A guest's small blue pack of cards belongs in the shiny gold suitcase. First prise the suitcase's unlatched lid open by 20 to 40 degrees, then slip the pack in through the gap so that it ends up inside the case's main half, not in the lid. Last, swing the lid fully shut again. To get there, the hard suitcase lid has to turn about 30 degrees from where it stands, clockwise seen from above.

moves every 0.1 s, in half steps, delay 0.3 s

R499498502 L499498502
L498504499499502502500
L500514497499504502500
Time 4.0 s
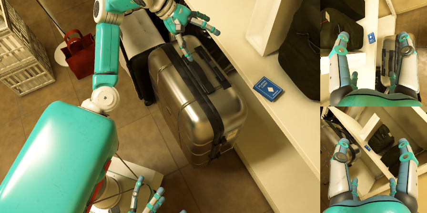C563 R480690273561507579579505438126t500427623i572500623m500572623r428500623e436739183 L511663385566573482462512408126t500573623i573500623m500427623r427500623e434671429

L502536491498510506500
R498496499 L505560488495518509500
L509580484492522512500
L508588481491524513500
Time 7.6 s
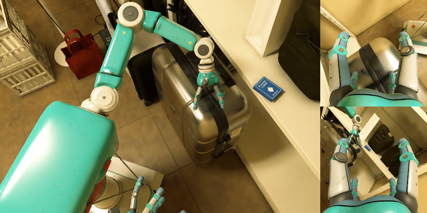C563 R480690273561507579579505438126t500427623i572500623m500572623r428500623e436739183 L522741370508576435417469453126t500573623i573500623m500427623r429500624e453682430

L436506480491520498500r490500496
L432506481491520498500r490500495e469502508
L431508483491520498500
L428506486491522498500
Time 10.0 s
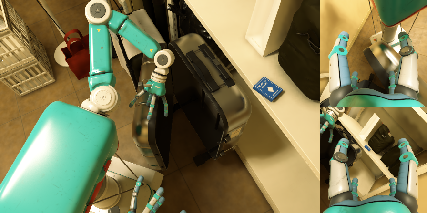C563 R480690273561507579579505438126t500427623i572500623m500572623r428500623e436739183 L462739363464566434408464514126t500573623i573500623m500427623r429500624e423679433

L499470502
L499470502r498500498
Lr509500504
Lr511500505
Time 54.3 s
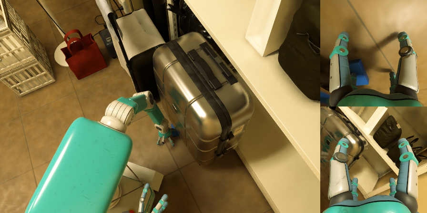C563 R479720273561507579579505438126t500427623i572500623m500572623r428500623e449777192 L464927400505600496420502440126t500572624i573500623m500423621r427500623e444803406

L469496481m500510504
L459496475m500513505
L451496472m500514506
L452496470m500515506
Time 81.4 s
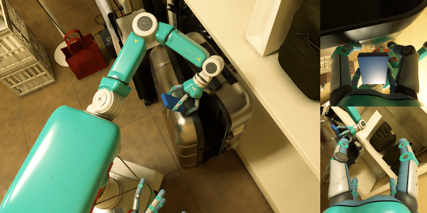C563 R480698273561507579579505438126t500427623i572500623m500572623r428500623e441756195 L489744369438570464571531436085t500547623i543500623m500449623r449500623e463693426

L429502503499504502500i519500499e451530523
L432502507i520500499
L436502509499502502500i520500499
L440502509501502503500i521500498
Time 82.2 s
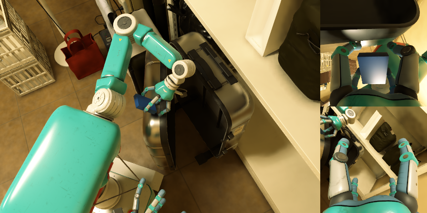C563 R480698273561507579579505438126t500427623i572500623m500572623r428500623e441756195 L462744370436569467568532434085t500547623i544500623m500449623r449500623e442702435

L469504509i524500498
L476504508i524500497e475498501
L480504508i525500497e479490498
L481504506499502502500e482494500
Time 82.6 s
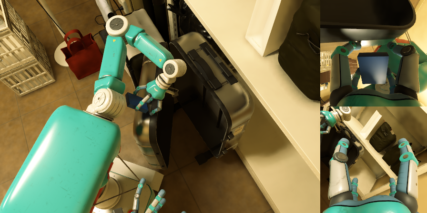C563 R480698273561507579579505438126t500427623i572500623m500572623r428500623e441756195 L454744371435569467567531433085t500547623i544500623m500449623r449500623e435704436

L484502506i526500497e487494498
L491504505e488494501
L494504504i526500497e494496499
L498502504i527500496e496496500
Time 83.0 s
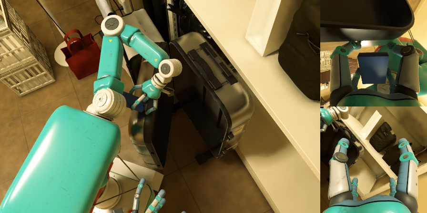C563 R480698273561507579579505438126t500427623i572500623m500572623r428500623e441756195 L451744372434568468566532432085t500547623i545500623m500449623r449500623e431703436

L498496504
L499492502i527500496
L501488503
L505486503501500498500i521500497
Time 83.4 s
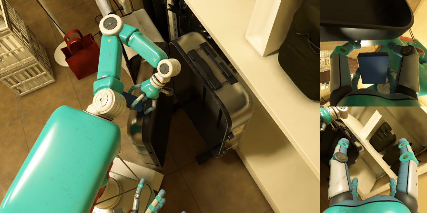C563 R480698273561507579579505438126t500427623i572500623m500572623r428500623e441756195 L450744372434568468566532432085t500547623i548500623m500449623r449500623e430702436

L518480500501502494500i516500497
L534476494501506489500i509500498
L555478491503508481500i494500501
L572484489505510476500i482500503
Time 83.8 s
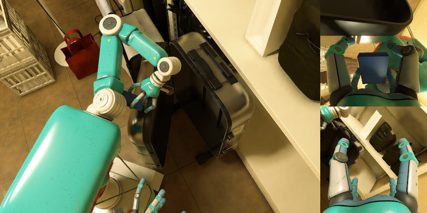C563 R480698273561507579579505438126t500427623i572500623m500572623r428500623e441756195 L452741372436570469567531432085t500547623i566500621m500449623r449500623e431701435

L582490487505512471500i481500503
L586496484506514470500i486500501
L588502483507514468500
L588506483508514466500
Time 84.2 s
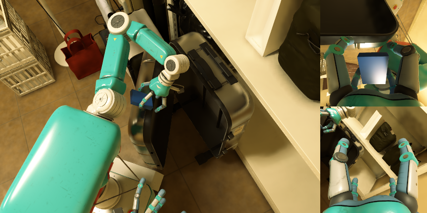C563 R480698273561507579579505438126t500427623i572500623m500572623r428500623e441756195 L467738370446581475566522428085t500547623i555500623m500449623r449500623e444697433

L587510482510514467500i498500500
L582514482510512467500
L579518483509512469500
L576520481509512469500
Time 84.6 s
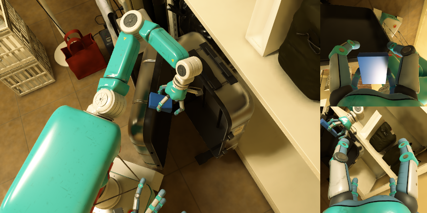C563 R480698273561507579579505438126t500427623i572500623m500572623r428500623e441756195 L487740367465593486561511422085t500547623i548500623m500449623r449500623e458692428

L570520481510512471500
L559520484508510475500e534490476
L540514491506506483500e521490484
L523506494503504490500
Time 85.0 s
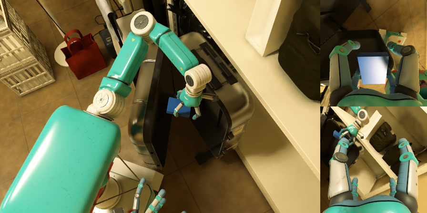C563 R480698273561507579579505438126t500427623i572500623m500572623r428500623e441756195 L504745363486599495556504417085t500547623i547500623m500449623r449500623e467690423

hold
L500498500501500498500
L497496501
hold
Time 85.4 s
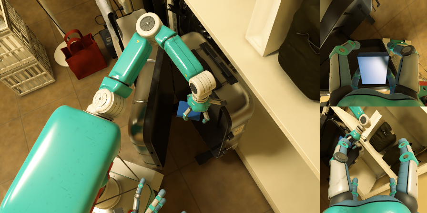C563 R480698273561507579579505438126t500427623i572500623m500572623r428500623e441756195 L511747362494600498553501415085t500547623i547500623m500449623r449500623e471689420

L500498500
L497508501500502500500
L497522501503506499500
L496548503505514498500
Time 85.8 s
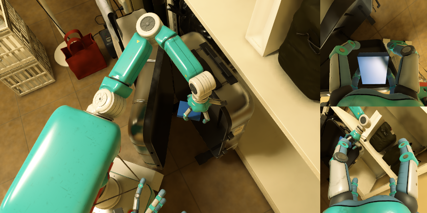C563 R480698273561507579579505438126t500427623i572500623m500572623r428500623e441756195 L511747362495600498553501415085t500547623i547500623m500449623r449500623e471689420

L498572504508520497500
L497588505508522497500
L497592505509524495500
L497594505509526495500
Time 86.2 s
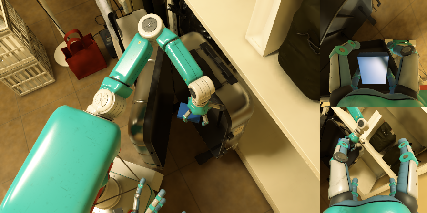C563 R480698273561507579579505438126t500427623i572500623m500572623r428500623e441756195 L511758362496600503545504411085t500547623i547500623m500449623r449500623e473690419

L499596506509526495500e536516477
L501596507506524496500e537520474
L503594508506524496500e538526472
L502600510507526495500
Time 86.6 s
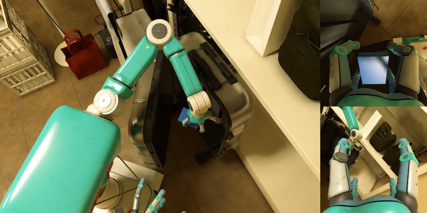C563 R480698273561507579579505438126t500427623i572500623m500572623r428500623e441756195 L511779364500600510528509404085t500547623i547500623m500449623r449500623e480694415

L502604510507528495500
L502602510507526495500
L504598511504524495500
L504594511504524495500
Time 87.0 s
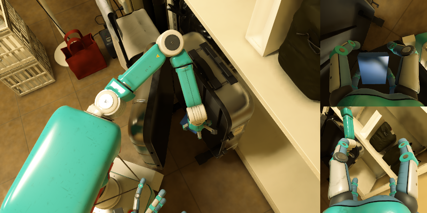C563 R480698273561507579579505438126t500427623i572500623m500572623r428500623e442756195 L512801366505599515509514401085t500547623i547500623m500449623r449500623e489701409

L505594512504526495500e527556467
L507594512505526494500e524560465
L507592512505524494500e518564469
L505586512503522495500e510566474
